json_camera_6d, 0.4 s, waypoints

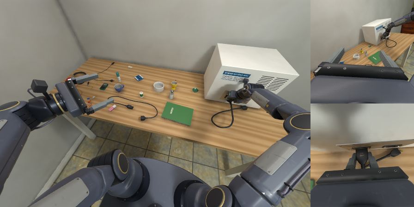R 541 -31 808, 11 18 98, 97 18 -15, 34. L -197 -56 415, 74 -42 52, 59 78 -21, 110. Base. Camera 696, 0 -63 -78
{"right": {"position": [0.541, -0.031, 0.808], "rotation": [0.202, -0.967, 0.153, 0.973, 0.181, -0.146], "gripper": 0.034}, "left": {"position": [-0.197, -0.056, 0.415], "rotation": [0.323, -0.459, -0.828, 0.585, 0.784, -0.207], "gripper": 0.110}, "base": [0.000, 0.000, 0.000]}

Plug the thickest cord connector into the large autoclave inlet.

{"right": {"position": [0.544, -0.043, 0.813], "rotation": [0.197, -0.973, 0.117, 0.973, 0.179, -0.147], "gripper": 0.024}, "left": {"position": [-0.196, -0.057, 0.415], "rotation": [0.323, -0.460, -0.827, 0.585, 0.784, -0.208], "gripper": 0.110}, "base": [0.000, 0.000, 0.000]}
